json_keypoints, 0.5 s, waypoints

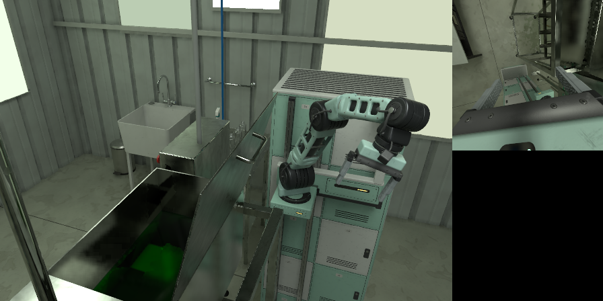R 641 107 1667, 11 -30 -95, 11 -94 31, 110. Camera 1497 47 2201, -82 -31 -47, -35 94 0
{"arm": {"points": [627.4, 143.1, 1780.5, 633.3, 168.1, 1646.4, 648.3, 45.6, 1687.3]}}

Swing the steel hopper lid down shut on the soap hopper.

{"arm": {"points": [628.2, 135.8, 1779.5, 657.7, 92.8, 1653.4, 680.8, 12.6, 1753.1]}}
